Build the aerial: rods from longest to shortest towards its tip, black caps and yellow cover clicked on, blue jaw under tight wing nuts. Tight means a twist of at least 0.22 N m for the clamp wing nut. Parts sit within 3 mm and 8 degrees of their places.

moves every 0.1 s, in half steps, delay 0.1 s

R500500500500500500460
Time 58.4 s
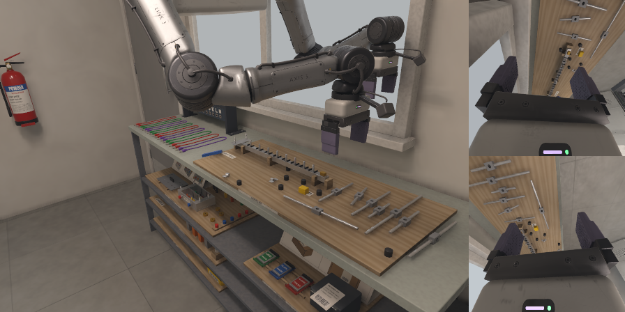C523 R560571418500600500420500441094e479528413 L607558487500600500420500440094e569537555

R489500499500500500460 L493504505e500496513
R473500499500500500460 L479512514e500488534
R450500501500500500460 L462522525e500478556
R434498501500500500460 L451526533e501468571
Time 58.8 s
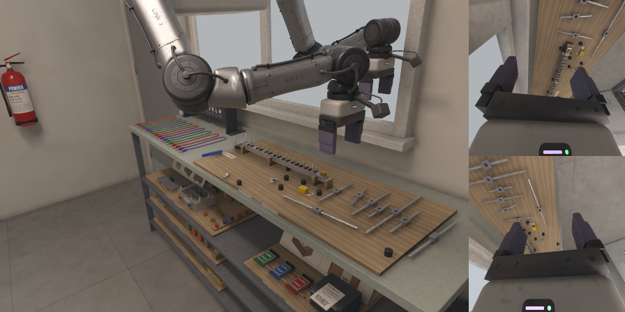C523 R555570418500600500420500440072e473530412 L603560490500600500420500440094e569534562

R420498498500500500468 L441532539e495462577
R522502505 L502498501
hold
hold
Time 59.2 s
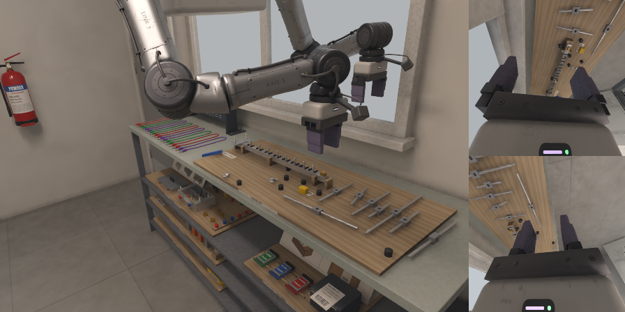C523 R554570418501600500420501440040e472531412 L602561491500600500420500440094e569534563

hold
hold
hold
L492506502
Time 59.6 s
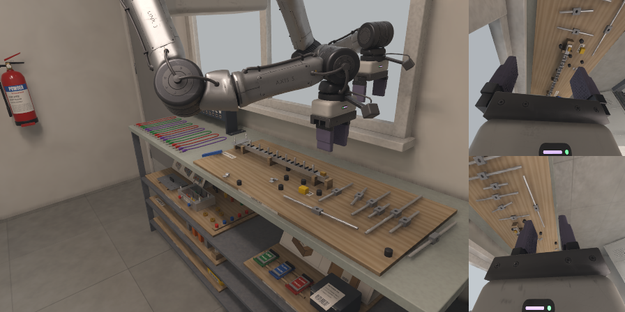C523 R553571418500600500420500440040e472531412 L601561490500600500420500440094e569534563

L479518509
L462534521499500502500e455504526
R500500500 L445546532e433504537
L431552540e419500545
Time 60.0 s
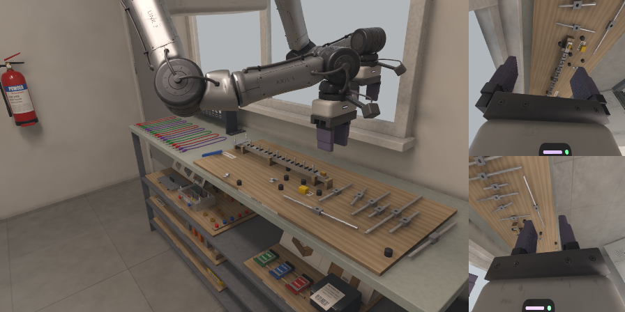C523 R553570418500600500420500440040e472531412 L594567494499600500420499440094e560535568

L422550549e409492551
L419546554e403484555
L421540555e405476551
L427530552e412472546
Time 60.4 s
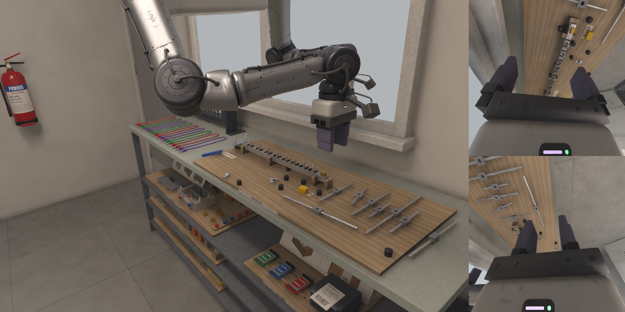C523 R553570418500600500420500440040e472531412 L577577506499600500420499440094e540531579

L437520546e425472539
L453512536e444476529
L472506523501500498500e466482518
L488504510e485492508
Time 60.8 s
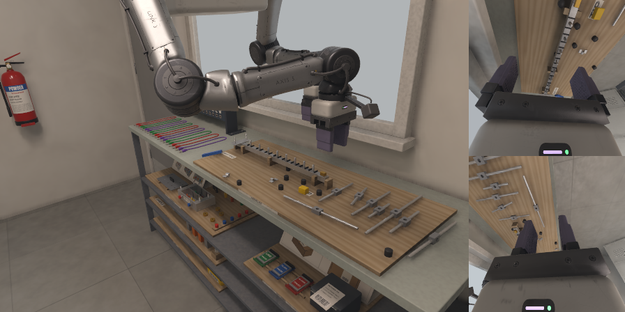C523 R553570418500600500420500440040e472531412 L566580514500600500420500440094e528526585

hold
hold
R482498500
R460498499
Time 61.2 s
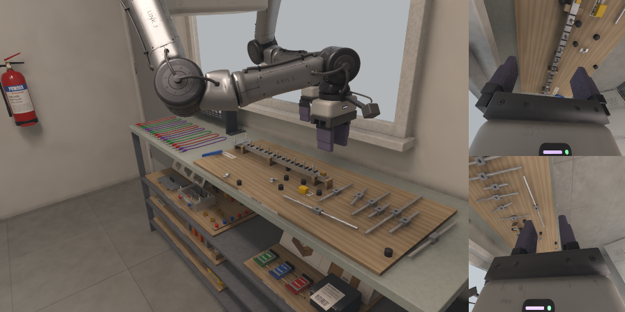C523 R552570418500600500420500440040e471531411 L566581514500600500420500440094e527526585

R439500499
R426500499
R410498500
R397498497
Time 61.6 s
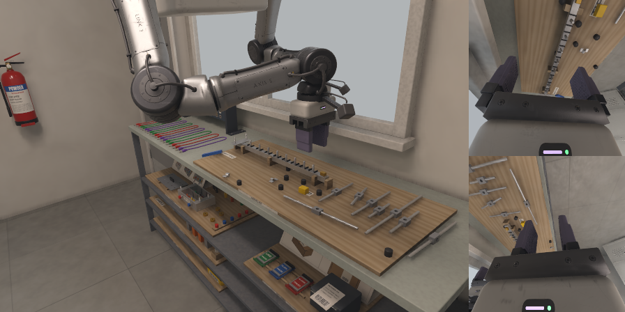C523 R536570418501600500420500440040e455534409 L566581514500600500420500440094e527526585

R393498497
R393498497e394492487
R392498499e394484487
R390498498 L500500500
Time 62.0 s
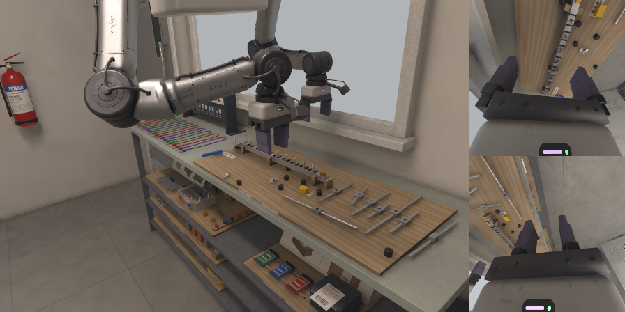C523 R513569417501600500420500440040e432533407 L566581514500600500420500440094e527526585

R392498499
R393498497
R393498497
R392498499
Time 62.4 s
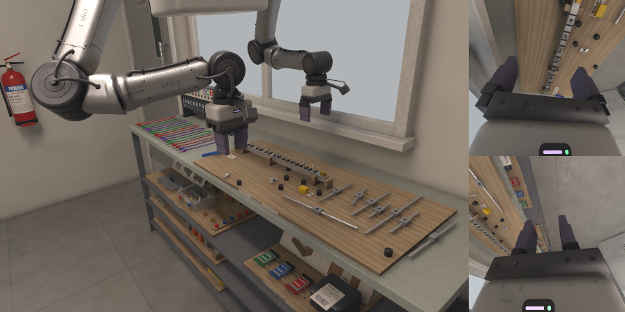C523 R489569417501600500420500440040e408525407 L566581514500600500420500440094e527526585

R392498499
R391498496
R391496496
R393496497
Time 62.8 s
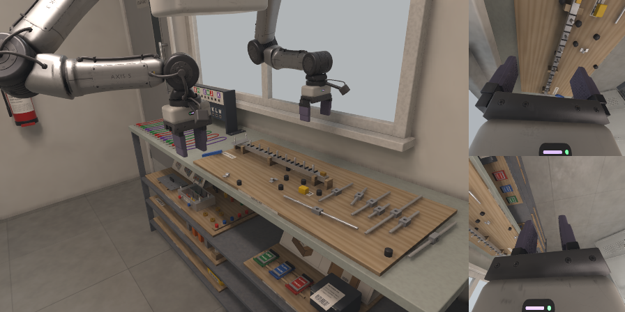C523 R466568417500600500420500440040e386509406 L566581514500600500420500440094e527526585

R392498499
R392498499
R394498498
R402498498
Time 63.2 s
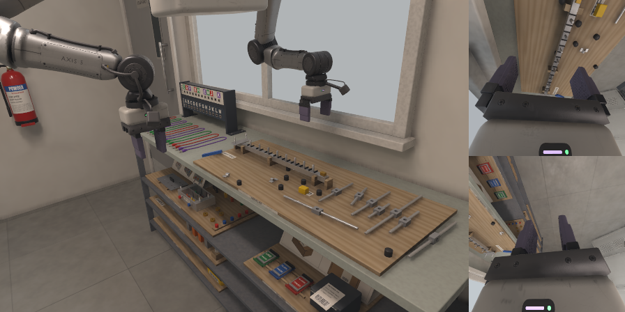C523 R443568416500600500420500440040e371484404 L566581514500600500420500440094e527526585

R415498498
R430498499
R448498500
R464498499
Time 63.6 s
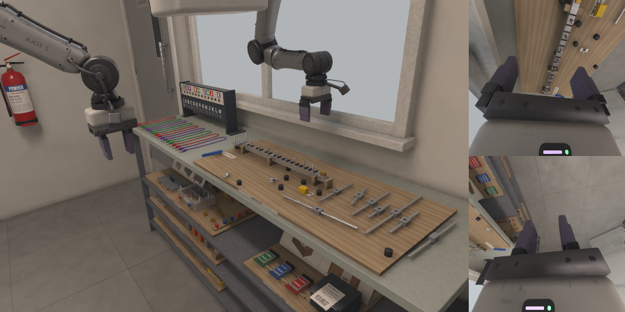C523 R427567416500600500420500440040e368466400 L566581514500600500420500440094e527526585

R482500500
hold
hold
hold
